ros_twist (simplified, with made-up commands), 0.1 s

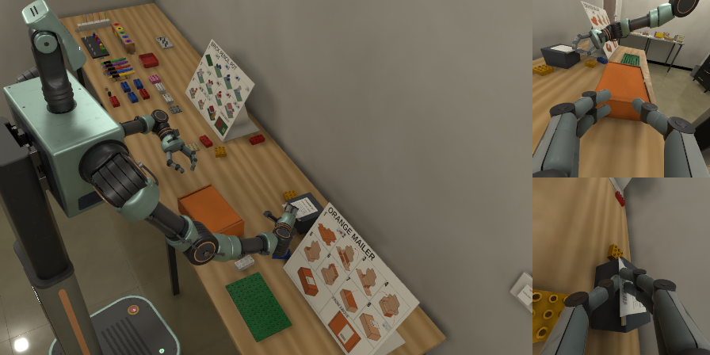R 671 -218 845, 72 59 -37, 51 -10 85, 0, tips 0 -6 145, 12 5 146, -12 9 147. L 474 148 894, -6 -95 -31, -99 3 10, 29, tips 0 24 145, 12 -22 147, -12 -23 147. Base. Camera -217 -1039 2158, 49 53 -69, 77 -63 6

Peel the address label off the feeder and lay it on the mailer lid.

right_twist: {linear: {x: 0.002, y: 0.000, z: 0.046}, angular: {x: 0.01, y: -0.12, z: 0.00}}
right_gripper: {position: 0.000}
right_thumb: {thumb_x: 0.000, thumb_y: 0.000, thumb_z: 0.000}
right_index: {index_x: 0.000, index_y: 0.000, index_z: 0.000}
right_middle: {middle_x: 0.000, middle_y: 0.000, middle_z: 0.000}
left_twist: {linear: {x: 0.000, y: 0.000, z: 0.000}, angular: {x: 0.00, y: 0.00, z: 0.00}}
left_gripper: {position: 0.029}
left_thumb: {thumb_x: 0.000, thumb_y: 0.000, thumb_z: 0.000}
left_index: {index_x: 0.000, index_y: 0.000, index_z: 0.000}
left_middle: {middle_x: 0.000, middle_y: 0.000, middle_z: 0.000}
cmd_vel: {linear: {x: 0.000, y: 0.000}, angular: {z: 0.00}}
